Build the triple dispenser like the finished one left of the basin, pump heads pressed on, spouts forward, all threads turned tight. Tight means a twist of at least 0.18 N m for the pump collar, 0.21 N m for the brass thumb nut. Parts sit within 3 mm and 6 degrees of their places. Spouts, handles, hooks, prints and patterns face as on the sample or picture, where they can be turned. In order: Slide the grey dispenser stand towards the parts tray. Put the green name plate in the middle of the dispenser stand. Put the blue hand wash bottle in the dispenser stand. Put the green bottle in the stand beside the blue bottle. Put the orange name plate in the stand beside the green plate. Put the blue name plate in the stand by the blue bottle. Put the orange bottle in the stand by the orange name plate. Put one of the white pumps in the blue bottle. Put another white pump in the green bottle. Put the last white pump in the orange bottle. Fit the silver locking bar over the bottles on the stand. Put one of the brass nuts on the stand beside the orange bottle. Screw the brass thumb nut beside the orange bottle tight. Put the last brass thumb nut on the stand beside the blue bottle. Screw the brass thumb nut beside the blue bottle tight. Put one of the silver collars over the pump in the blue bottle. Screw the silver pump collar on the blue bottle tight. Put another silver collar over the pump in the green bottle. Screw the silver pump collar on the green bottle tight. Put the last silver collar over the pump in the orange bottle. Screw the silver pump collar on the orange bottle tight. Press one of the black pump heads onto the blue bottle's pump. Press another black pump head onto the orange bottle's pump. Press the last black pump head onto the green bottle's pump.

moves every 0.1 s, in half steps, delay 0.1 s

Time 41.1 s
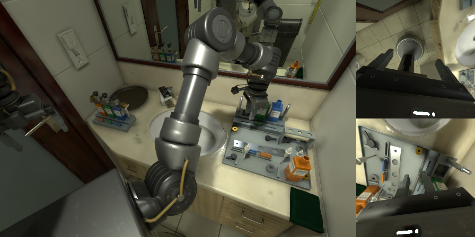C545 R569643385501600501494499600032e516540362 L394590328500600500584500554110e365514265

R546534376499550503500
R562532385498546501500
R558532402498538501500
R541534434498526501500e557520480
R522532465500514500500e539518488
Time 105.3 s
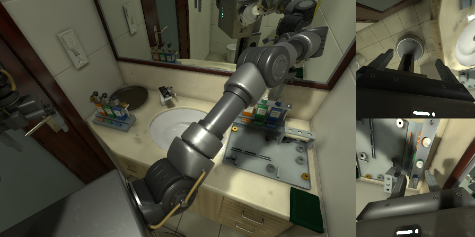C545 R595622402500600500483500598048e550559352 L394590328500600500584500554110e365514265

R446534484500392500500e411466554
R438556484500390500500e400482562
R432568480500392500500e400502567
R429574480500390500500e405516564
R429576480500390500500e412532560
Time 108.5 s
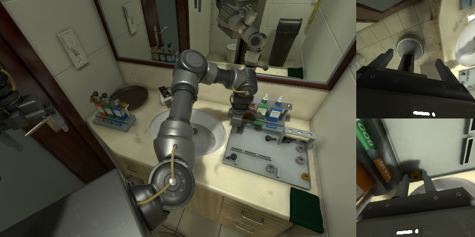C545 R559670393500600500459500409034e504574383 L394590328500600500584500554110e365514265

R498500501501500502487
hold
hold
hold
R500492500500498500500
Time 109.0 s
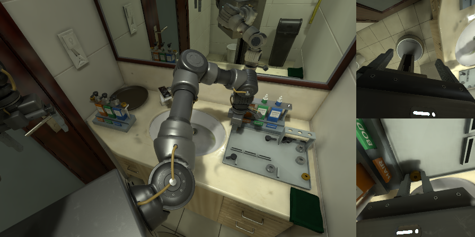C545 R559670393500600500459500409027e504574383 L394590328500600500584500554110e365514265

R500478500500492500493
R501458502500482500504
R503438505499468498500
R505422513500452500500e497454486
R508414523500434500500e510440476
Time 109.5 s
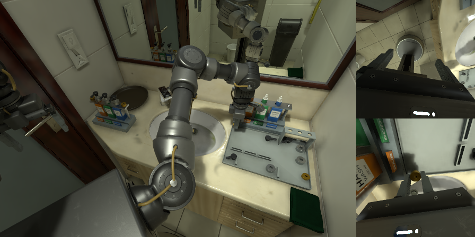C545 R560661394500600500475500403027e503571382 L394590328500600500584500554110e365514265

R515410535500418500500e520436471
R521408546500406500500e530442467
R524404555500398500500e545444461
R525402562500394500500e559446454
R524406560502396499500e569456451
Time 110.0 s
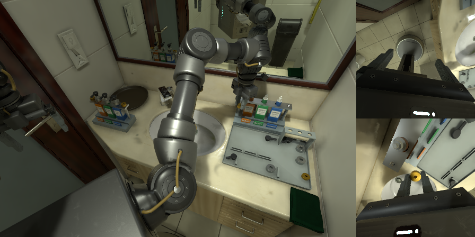C545 R564637405500600500550500413027e509556375 L394590328500600500584500554110e364514265

R522414556502396499500e577478457
R518444545502404499500e569500471
R515482535500414500500e552518487
R508512523500434500500
R504522511500456500500
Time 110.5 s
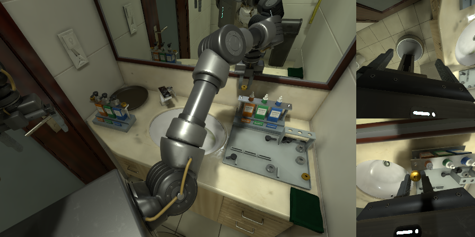C545 R569623416500600500598500479027e526552366 L394590328500600500584500554110e365514265

R500520504502474499500
R500514500
R499508498
R499506498
hold
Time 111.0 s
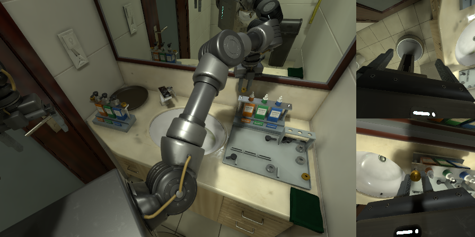C545 R569628417500600501600500495027e526556368 L394590328500600500584500554110e364514265

hold
hold
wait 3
R500502500
R499506498
R499510498
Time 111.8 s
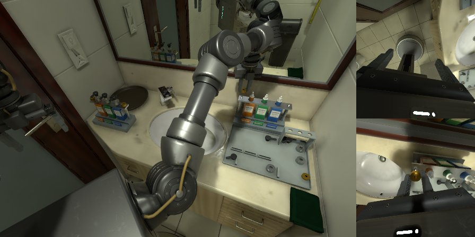C545 R569628417500600500600500495027e526556369 L394590328500600500584500554110e364514265

R499510498
R499510498
R499510498
R500510500
R502510499
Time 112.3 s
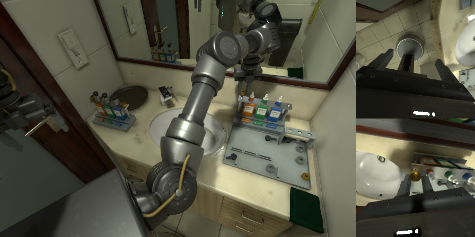C545 R569631417500600501600500495027e525557370 L394590328500600500584500554110e364514265

R501510497
R499510498
R499510498
R499510498
R500508500
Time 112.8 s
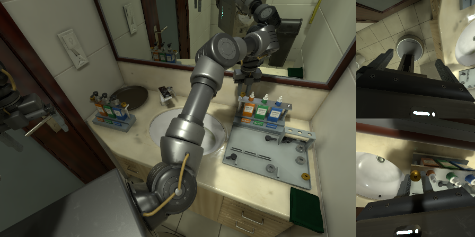C545 R569634417500600500600500495027e524559371 L394590328500600500584500554110e364514265

R500504500
hold
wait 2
R500502500
R500506500500506500500
R499506498500544500500
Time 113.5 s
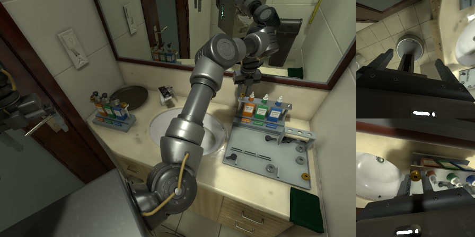C545 R569635417500600501600500495027e524560372 L394590328500600500584500554110e364514265

R497502499500584500500
R497500499500606500500
R497500499500610500500e500472484
R497500499500614500500
R497500499500612500500
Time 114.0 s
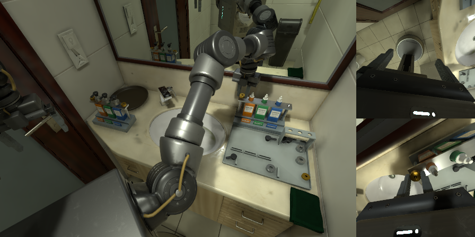C545 R569636417501600500575499433027e523556370 L394590328500600500584500554110e365514265

R498500501501610502500
R498500501501612502500
R498500501501612502500
R498500501500612500500
R498500501500612500500
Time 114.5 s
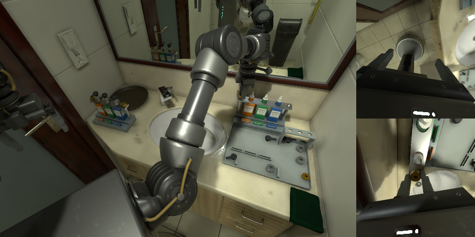C545 R569636417501600500486500401027e524551366 L394590328500600500584500554110e365515265

R498500501501604502500e514484481
R498500501501568502500
hold
R498500501500504500500
hold
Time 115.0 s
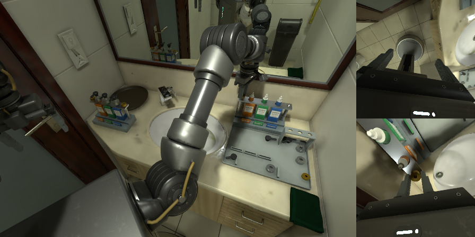C545 R569636417500600499426500433027e526548363 L394590328500600500584500554110e365514265

hold
R500500500500496500510
R501500497500484500507
R502500499500446500500
R500500500500408500500
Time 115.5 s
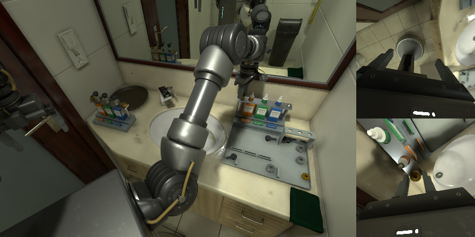C545 R569636417500600499428500430037e526548363 L394590328500600500584500554110e365514265

R500500500500386500500
R500498500501382502500
R500498500501382502500e495516512
R500500500500382500500
R499500498500382500500
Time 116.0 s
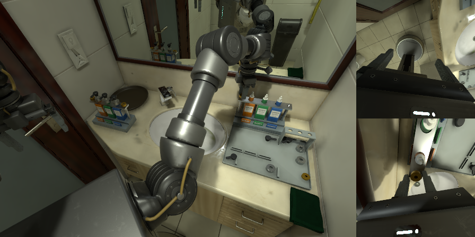C545 R569636417500600500512500401034e524552367 L394590328500600500584500554110e365514265

R500500500500382500500
R500500500500382500500
R500500500500382500500e504524511
R499500498500384500500
R499500498500392500500
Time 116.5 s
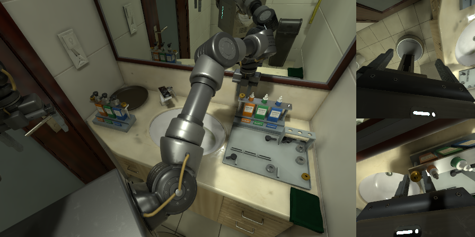C545 R569636417501600500592500461034e524558371 L394590328500600500584500554110e365514265

R499500498500428500500
R500500500498470501500
hold
hold
hold
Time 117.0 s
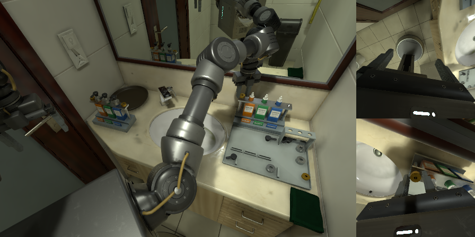C545 R569636417500600500599500513034e525562372 L394590328500600500584500554110e365514265

R499498498500504500487
R499500498500514500500
R500500500502552499500
R500500500502592499500e493474492
R500500500500614500500
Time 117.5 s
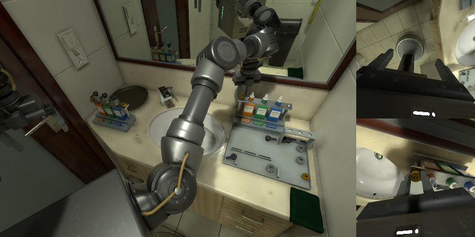C545 R569636417500600500600500497027e524561372 L394590328500600500584500554110e365514265

R500500500500618500500
R500500500500618500493
R500500500500618500504
R500500500500620500500e505470479
R500500500500618500500
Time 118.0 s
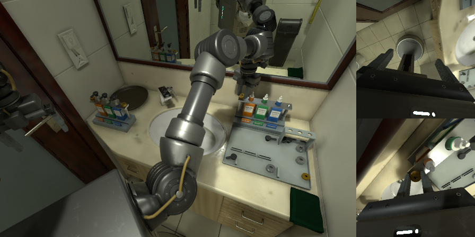C545 R569636417501600500550500414027e524555369 L394590328500600500584500554110e365514265

R500500500500618500500
R500500500501618502500
R500500500500620500500
R500500500500612500500
R500500500500574500500
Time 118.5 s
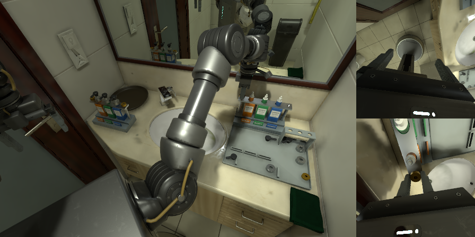C545 R569636417500600499451500413027e526549364 L394590328500600500584500554110e365515265

hold
hold
hold
R500498500500496500510
R500498500500484500507
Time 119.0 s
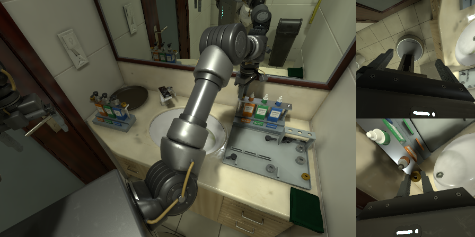C545 R569636417500600499426500433027e526548363 L394590328500600500584500554110e365515265

R500498500500448500500
R499500498500410500500
R499500498500386500500
R500498500501380502500e492512511
R500498500501380502500
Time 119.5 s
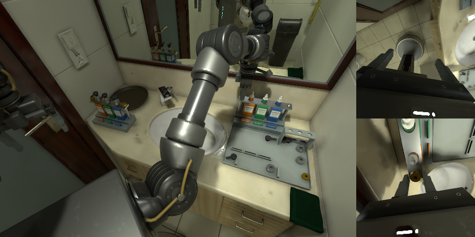C545 R569636417501600499481500402034e525550365 L394590328500600500584500554110e365515265

R500500500500382500500
R500500500500384500500
R498500501500382500500
R500500500500380500500
R499500498500382500500e502524512
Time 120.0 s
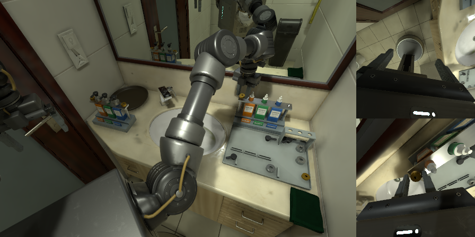C545 R569636417501600500575500434034e524556369 L394590328500600500584500554110e365514265

R499498498500382500500
R499498498500390500500
R500500500498428501500
R500502500498470501500
R500500500
